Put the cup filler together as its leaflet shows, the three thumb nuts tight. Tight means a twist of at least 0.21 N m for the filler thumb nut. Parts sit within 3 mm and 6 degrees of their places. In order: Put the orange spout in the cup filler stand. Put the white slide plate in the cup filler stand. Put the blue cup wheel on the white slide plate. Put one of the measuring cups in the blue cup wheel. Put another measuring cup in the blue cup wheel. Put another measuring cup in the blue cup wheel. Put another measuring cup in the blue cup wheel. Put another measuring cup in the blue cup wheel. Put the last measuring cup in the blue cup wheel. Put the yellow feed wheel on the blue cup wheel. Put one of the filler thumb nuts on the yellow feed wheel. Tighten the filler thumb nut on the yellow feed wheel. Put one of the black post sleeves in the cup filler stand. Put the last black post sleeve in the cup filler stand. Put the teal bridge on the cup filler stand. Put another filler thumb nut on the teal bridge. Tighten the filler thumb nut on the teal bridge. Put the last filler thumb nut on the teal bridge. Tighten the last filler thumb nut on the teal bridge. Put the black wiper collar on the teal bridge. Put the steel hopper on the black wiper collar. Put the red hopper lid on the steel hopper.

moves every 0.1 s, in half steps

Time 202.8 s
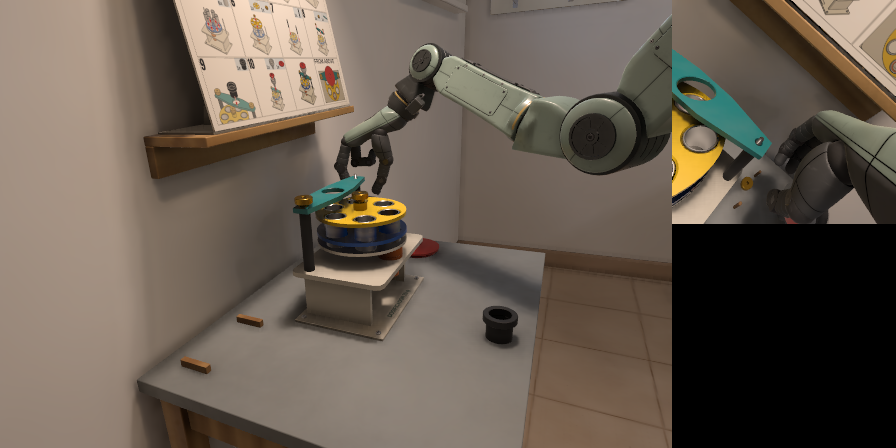C519 R510554470495600505407494535033t520531648i531582650m508582650r487548580e586522390

hold
hold
R500498500
Re500508502
Re498514502
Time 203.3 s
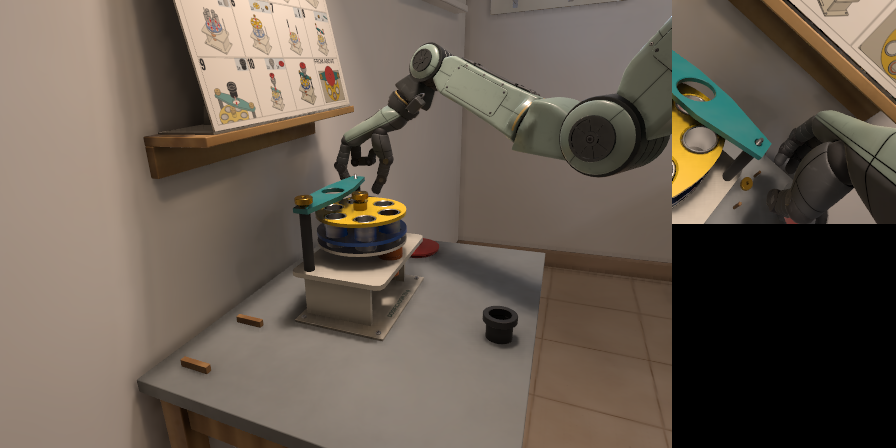C519 R510554470495600505407493535033t520531648i531582650m508582650r487548580e586522390

Re497518504
Re497518506
R500498500e497522507
Re494526509
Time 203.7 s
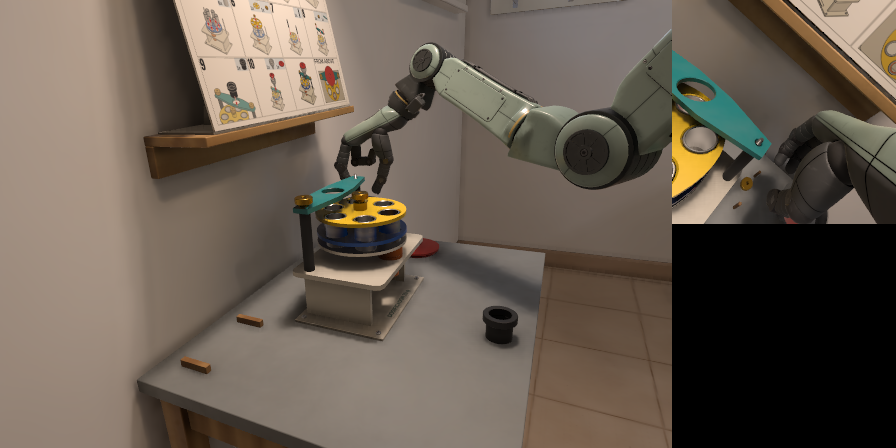C519 R510554470495600505407493535033t520531648i531582650m508582650r487548580e586527392

Re494528509
Re494530509
Re494530511
Re491530513
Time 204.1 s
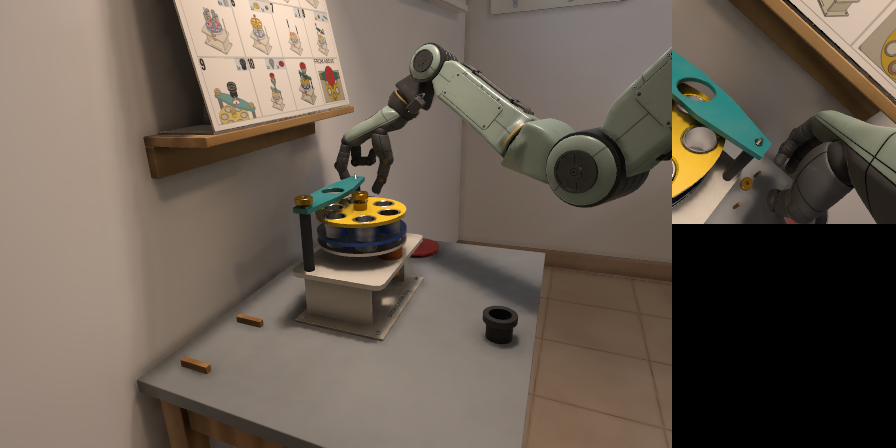C519 R510554470495600505407493535033t520531648i531582650m508582650r487548580e584533394

Re491530513
Re491530513
Re491528513
Re491526513
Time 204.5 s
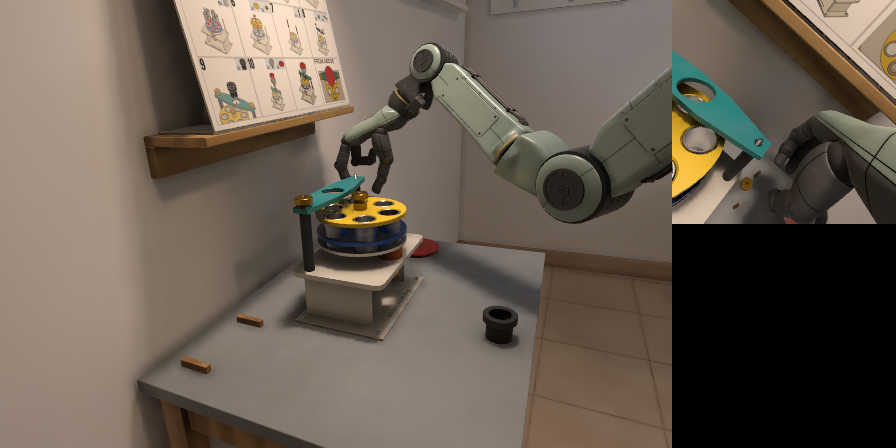C519 R510554470495600505407493535033t520531648i531582650m508582650r487548580e583540397

Re494524511
R500500500e494520511
Re494518509
Re495516507
